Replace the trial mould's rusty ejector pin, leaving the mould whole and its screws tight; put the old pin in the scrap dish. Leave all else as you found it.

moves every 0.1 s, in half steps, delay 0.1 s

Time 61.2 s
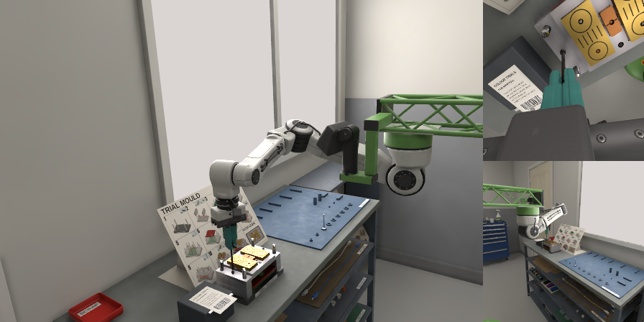C515 R483633508501600500592499540004e543562568

Re496514504
R500504500
hold
hold
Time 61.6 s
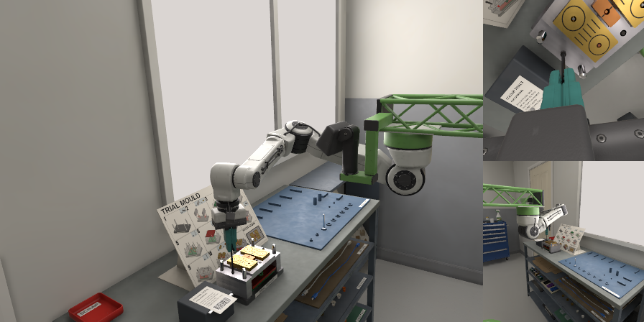C515 R483635508500600500596500528004e543564569

R500502500501452499500
R500502500501404499500e496518504
R501502501500382500500
R501502501500380500500
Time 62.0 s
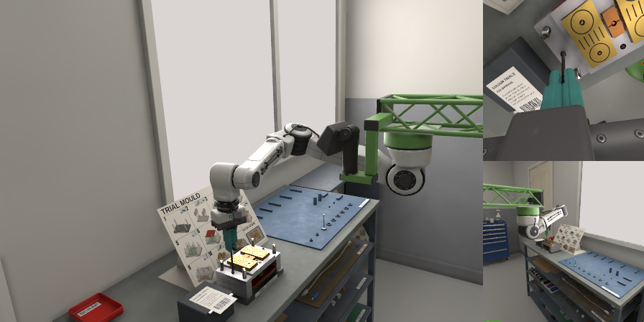C515 R483635508501600500582499558004e543566569

R501502501500380500500e494522506
R500502500500380500500
R500502500500380500500
R500502500500380500500e496522504
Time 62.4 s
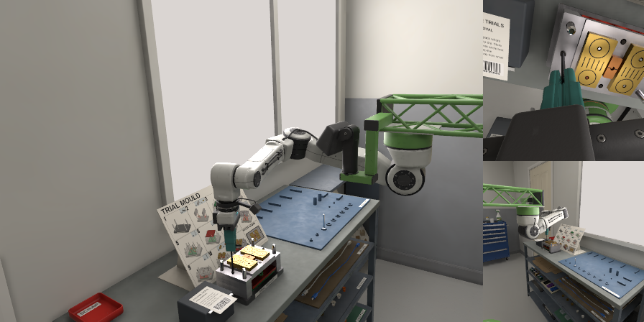C515 R483635508500600500509500600004e542571571

R501502501500380500500
R501502501500378500500e497514503
R500502500500378500500
R500502500500380500500
